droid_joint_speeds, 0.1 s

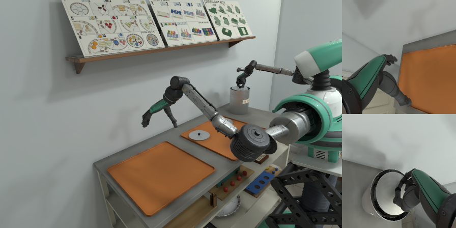R joints 106 49 -89 61 -111 69 -141, 688 -407 213, 2 0 -100, 91 -41 2, 3, tips 19 33 107, 18 58 108, 6 45 63, -10 43 56, -22 42 51. L joints 75 88 -39 90 69 -87 29, 470 575 292, 1 0 -100, -85 -53 -1, 96, tips 15 21 118, 21 -114 119, 4 -115 120, -12 -115 117, -28 -112 97. Torso joints 240. Base. Camera -193 1035 664, 73 -57 -37, -64 -76 -7

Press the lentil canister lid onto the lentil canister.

[-0.14, 0.04, -0.04, 0.09, -0.06, -0.14, 0.12, 1.00, 0.000, 0.000, 0.000, 0.000, 0.000, 0.000, 0.000, 0.011, -0.010, 0.000, 0.000, 0.000, 0.000, 0.000, 0.000, 0.00, 0.00, 0.00, -0.01, 0.00, 0.00, 0.00, 0.00, 0.000, 0.000, 0.000, 0.000, 0.000, 0.000, 0.000, 0.000, 0.000, 0.000, 0.000, 0.000, 0.000, 0.000, 0.000, 0.000, 0.000, 0.000, 0.00]
